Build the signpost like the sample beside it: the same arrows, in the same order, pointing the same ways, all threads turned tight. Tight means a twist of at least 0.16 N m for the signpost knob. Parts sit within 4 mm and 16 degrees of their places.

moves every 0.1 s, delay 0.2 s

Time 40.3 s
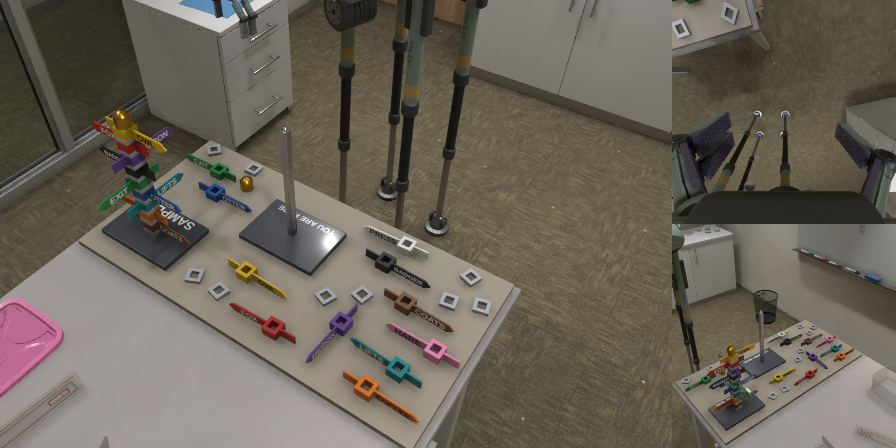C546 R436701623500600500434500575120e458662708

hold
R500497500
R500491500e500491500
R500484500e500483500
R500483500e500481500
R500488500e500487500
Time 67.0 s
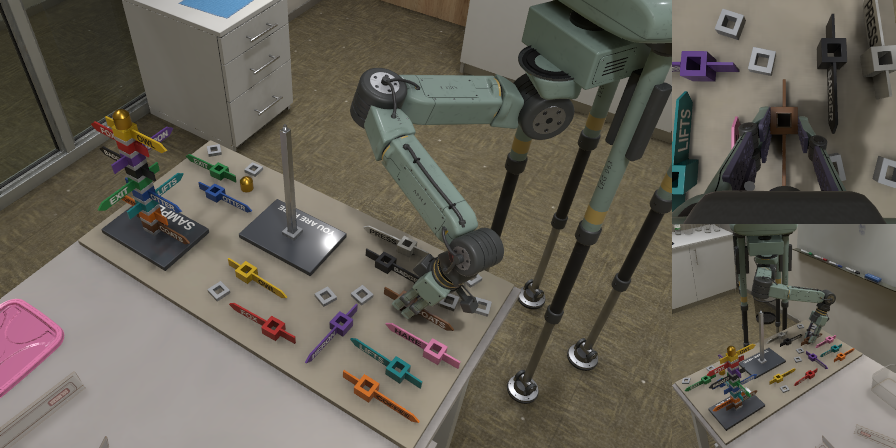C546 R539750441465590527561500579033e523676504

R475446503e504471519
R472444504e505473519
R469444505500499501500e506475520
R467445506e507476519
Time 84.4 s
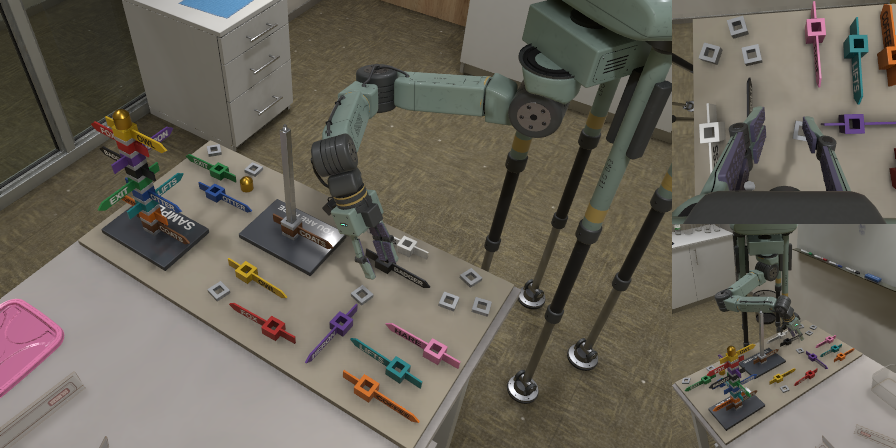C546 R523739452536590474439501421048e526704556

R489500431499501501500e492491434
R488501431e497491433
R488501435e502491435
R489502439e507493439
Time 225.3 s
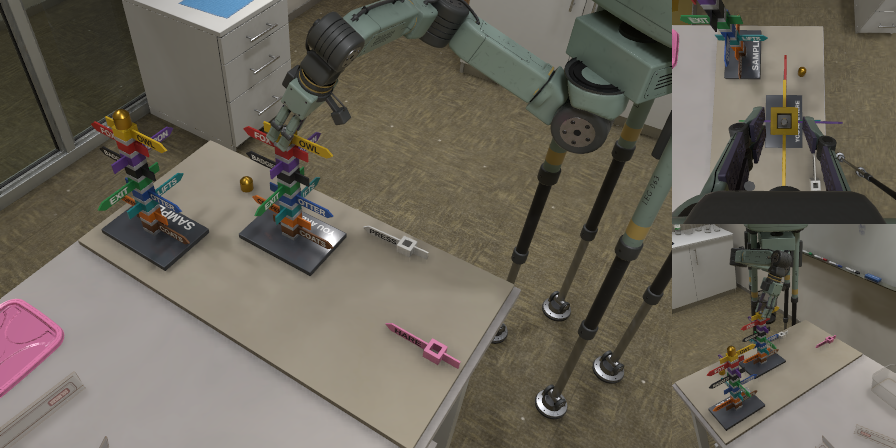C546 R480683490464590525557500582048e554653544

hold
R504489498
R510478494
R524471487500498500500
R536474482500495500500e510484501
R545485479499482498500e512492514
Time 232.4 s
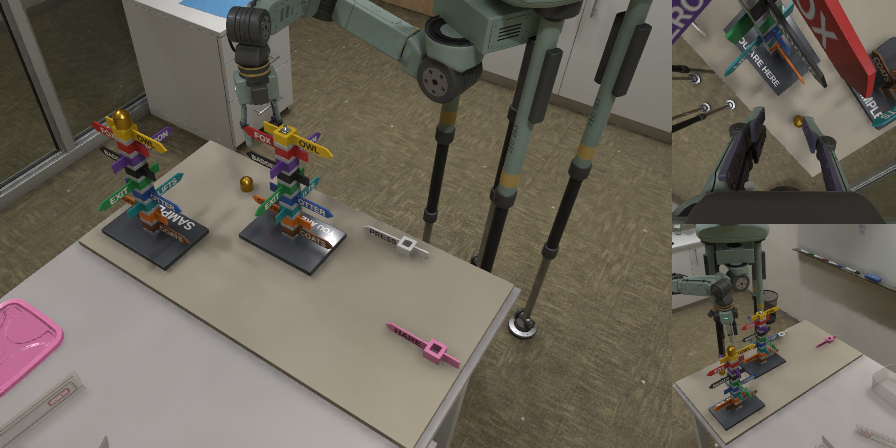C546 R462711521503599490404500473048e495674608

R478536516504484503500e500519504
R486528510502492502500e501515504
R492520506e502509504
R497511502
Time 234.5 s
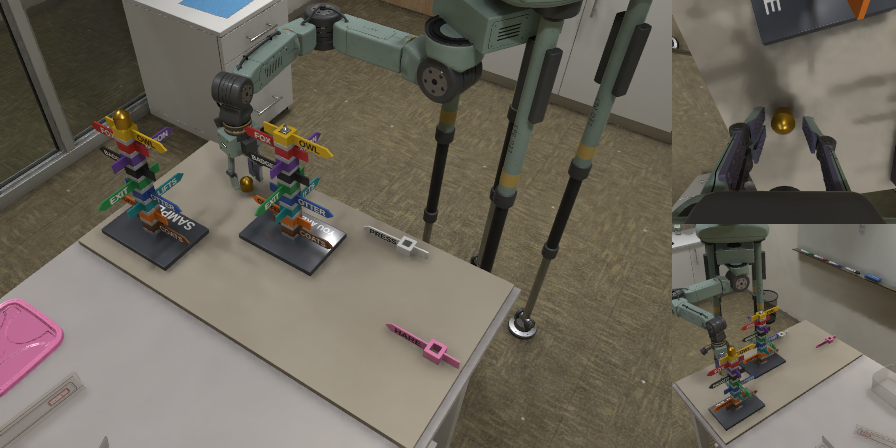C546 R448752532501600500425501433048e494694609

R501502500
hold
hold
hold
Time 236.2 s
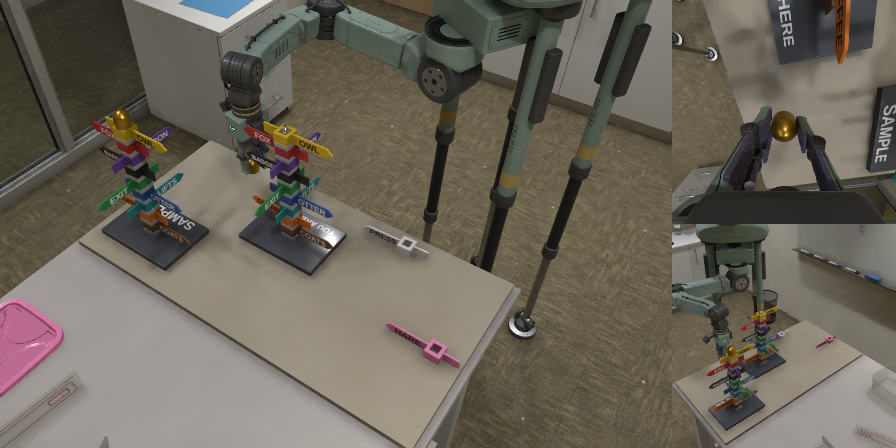C546 R455735530499600499432499426031e495686611

R532452488500462500500e509454496
R531454488500462500500e504470493
R531454486500462499500e497483489
R531454483500462499500e494485484
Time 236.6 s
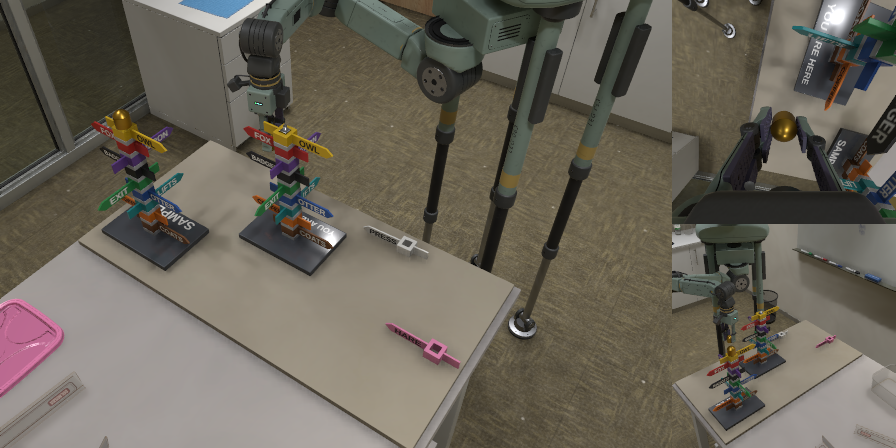C546 R468714526499600500474500403031e498669609

R529454479500461499500e497473480
R525455475500462500500e496471475
R519455469500465500500e489477466
R512458463500469499500e484484457
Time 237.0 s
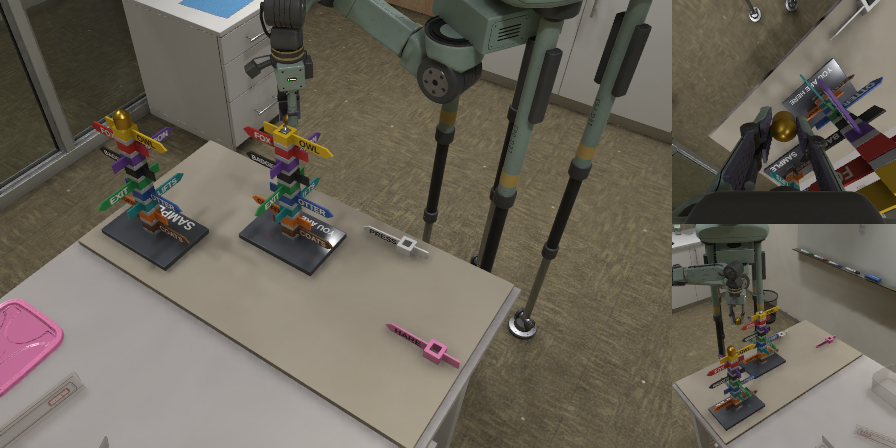C546 R480696519500600500528500404031e497661604

R502464461500476499500e485485454
R495471462500484500500e489486457
R492480469e494488468
R492488477499498501500
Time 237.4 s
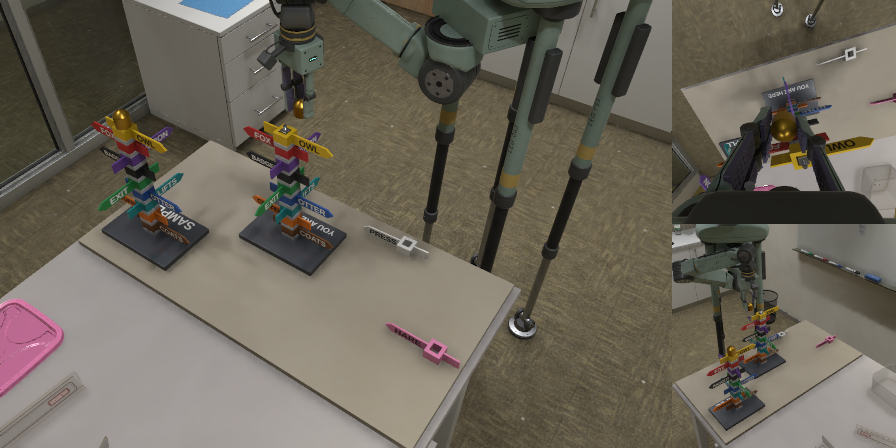C546 R485678505500600500566500425031e492652588

R494494488
hold
R500500500500500500500
hold
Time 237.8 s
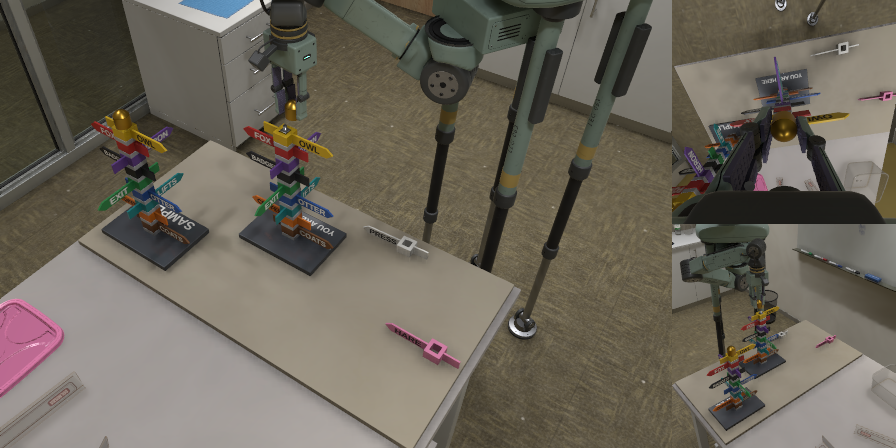C546 R482672495500600500571500430031e489649577

R500500500
hold
hold
R497500497
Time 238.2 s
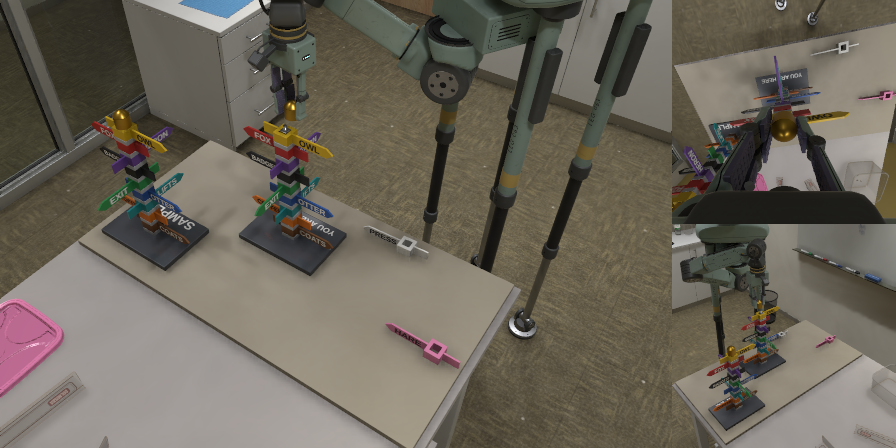C546 R482673495500600500571500430031e489649577

R493501493
R491502491
R491503491
R494503495
R498503498
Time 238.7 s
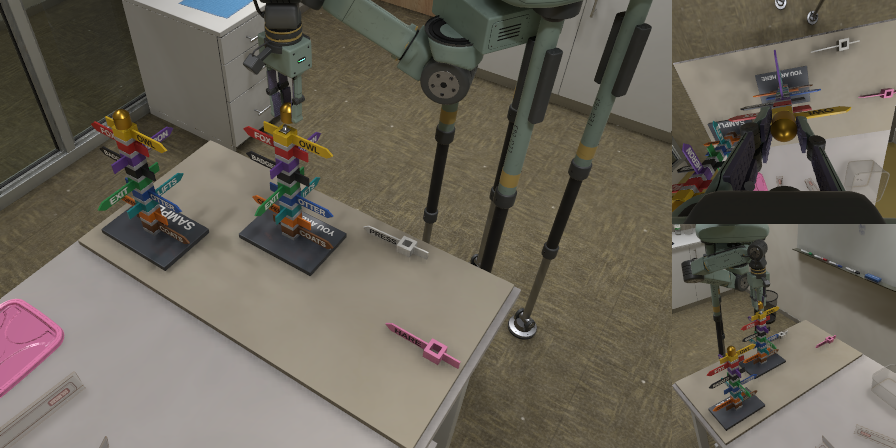C546 R480673493500600500571500430031e488649574

R500504500e501500503
R500505500e501500503
R500505500
R500504500
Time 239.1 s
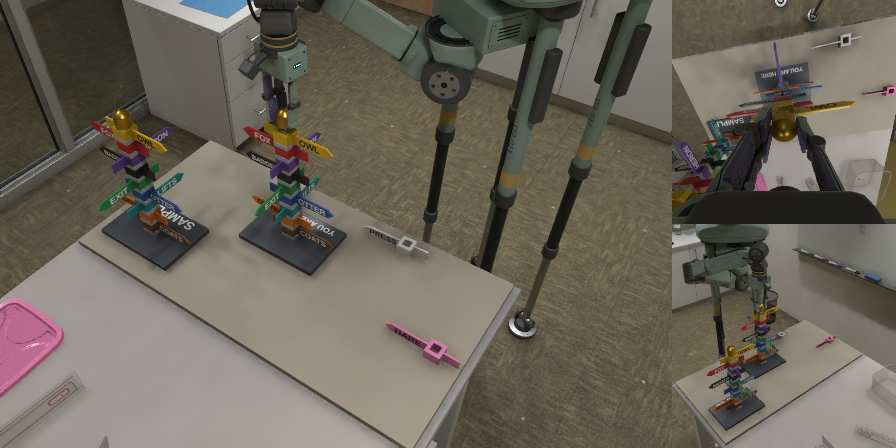C546 R478675491500600500571500430031e488650573

R500503500
hold
R500501501
hold
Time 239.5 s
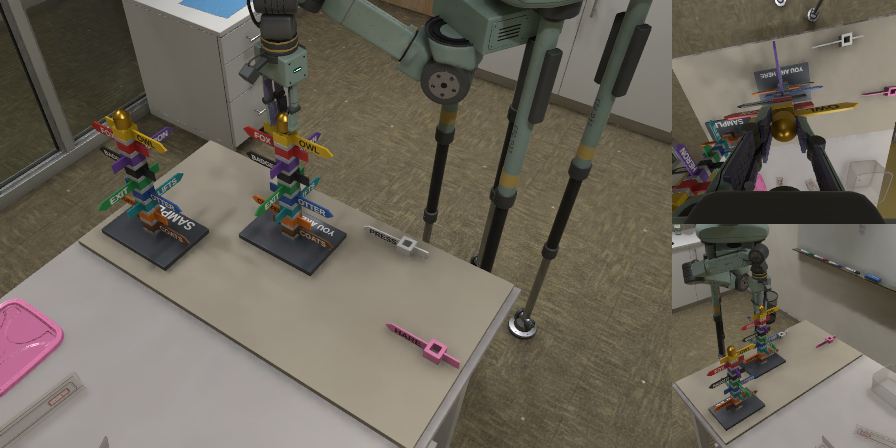C546 R478676491500600500571500430031e488651574

hold
R500501501500524500500e506490504
R500501501500547500500
R500501501500560500500e509486504
R499501501500560499500e503496501
R499501501500562499500e502498501
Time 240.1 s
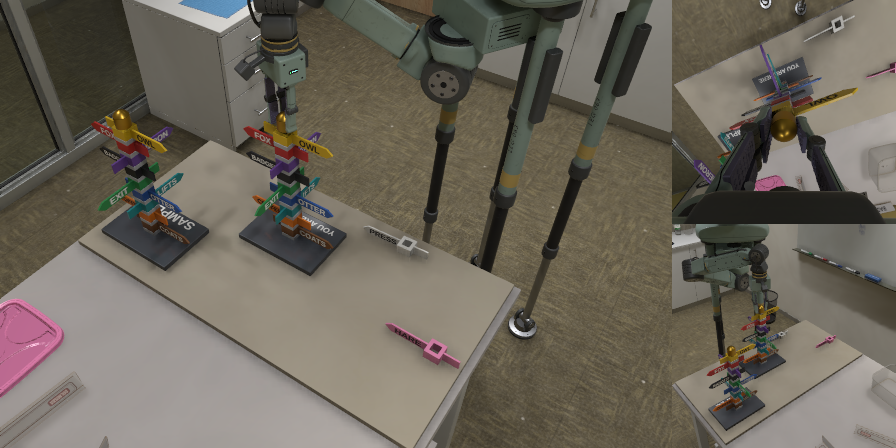C546 R478676491500600499546500411031e490647575

R499501501500563499500e500500501
R499501502500562500500e501499501
R499501502500561500500e502498502
R500501502501562500500e501500501
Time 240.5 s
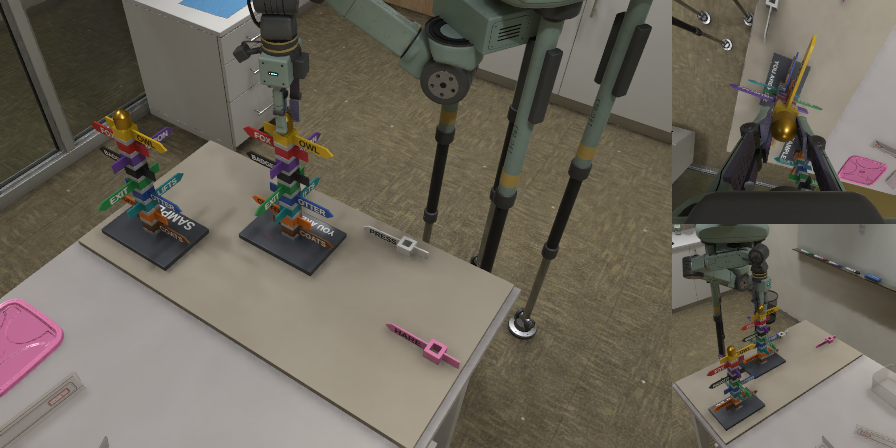C546 R478676491500600500463500407031e491646575

R500501502501562500500e499502501
R500501503500561500500e500500502
R500501503500561499500e500500502
R500501503501562499500e499502501
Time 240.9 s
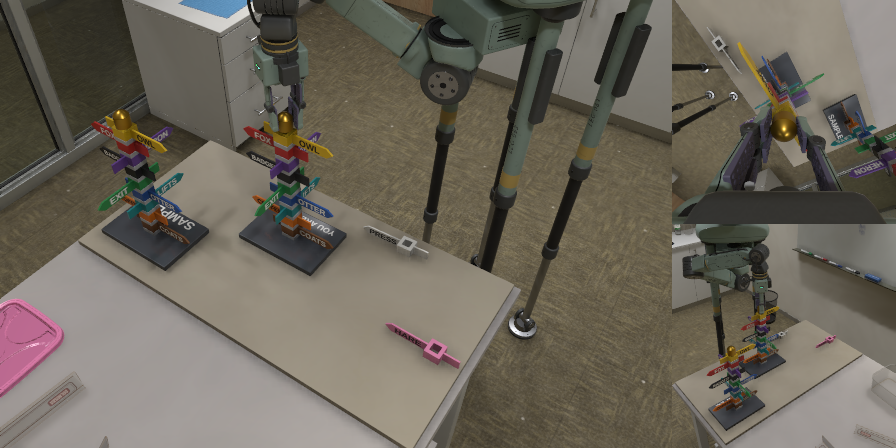C546 R478677490500600499406500467031e491646575

R501501503501563499500e500501500
R501501502501562499500e501499501
R501501502501561500500e499501500
R501501502501562500500e499501500
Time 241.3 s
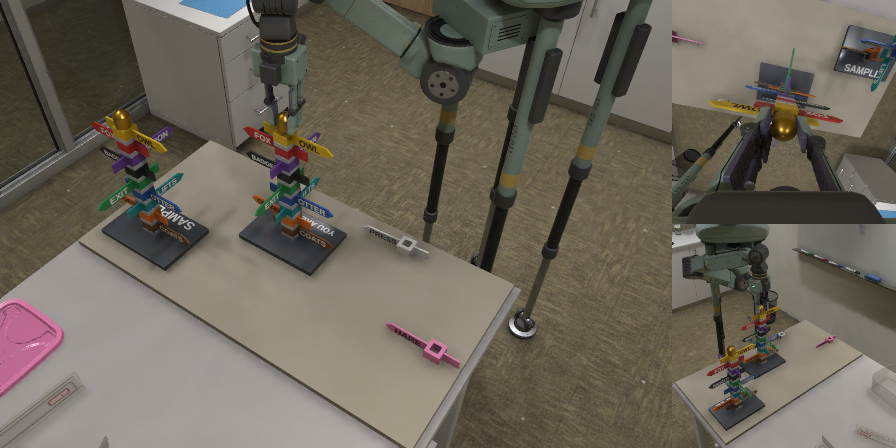C546 R478677491500600499413500549030e491646576

R501501502501562499500e500500501
R501501502501561499500e500501500
R501501502500562499500e499502500
R501501502500561499500e500500501
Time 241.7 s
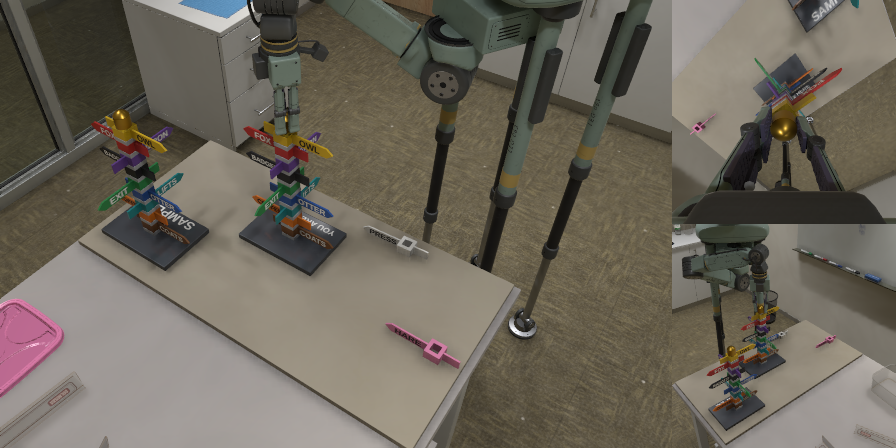C546 R478677491500600499480501598030e491646576

R501501501500561499500e500500501
R501501501501562499500
R501502501501558499511e504495501
R501502501501537500500e500500500
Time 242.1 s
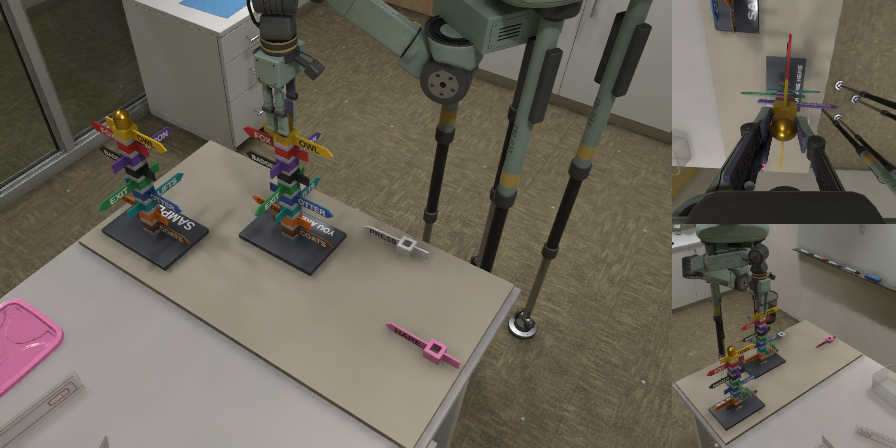C546 R478677491500600499561501579030e491646576

R500501501500516500500
R500499500500503500500
R500499500500496500500
R500500500500475500500
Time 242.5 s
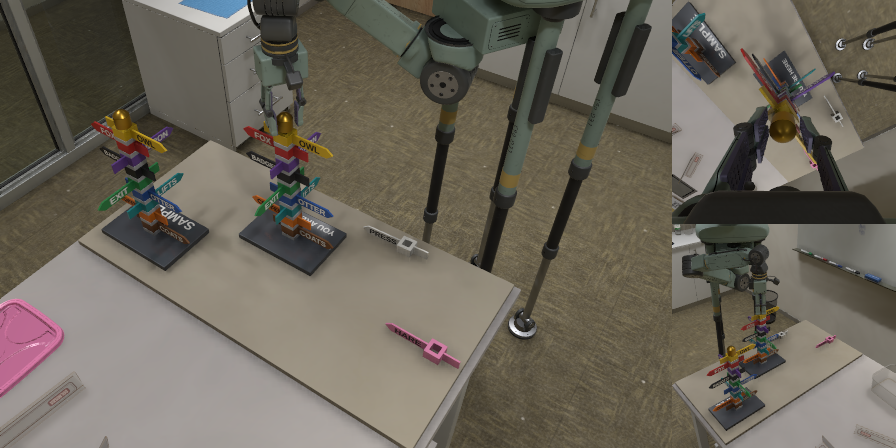C546 R478677491500600500594500535041e492645576

R500501500500452500500
R500501500500439500500e484525491
R500500500500438500500e491514493
R500500500500437500500e494509495
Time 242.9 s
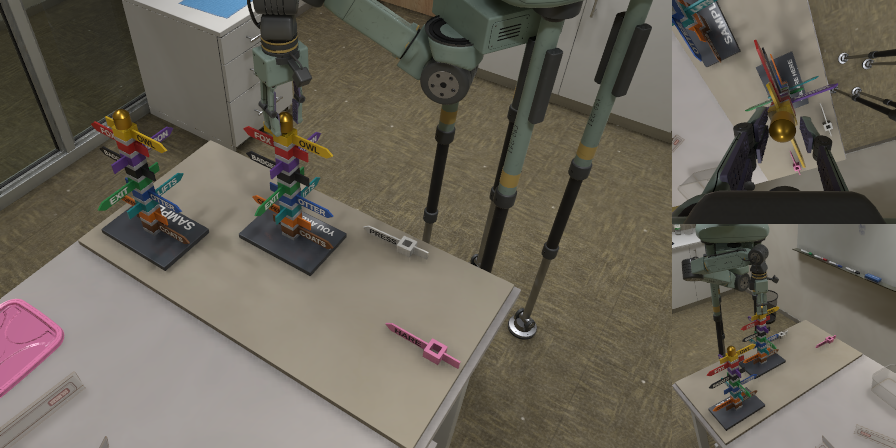C546 R478677491500600499577500564041e489649575

R500500500500437500500e498503498
R500500500500437501500e500499499
R500500500500437501500e500500499
R500500500500437501500e500500499
